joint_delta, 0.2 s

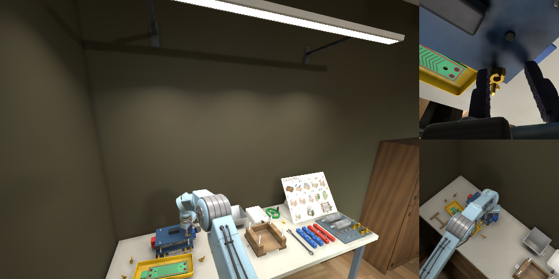R joints -4 55 8 70 -26 66 -49, 693 95 99, -1 0 -100, 71 -71 -1, 38. Torso joints 582. Base. Camera 28 158 773, 94 -27 -21, -28 -96 0

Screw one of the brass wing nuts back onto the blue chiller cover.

R498526498440490537479500 B500500500
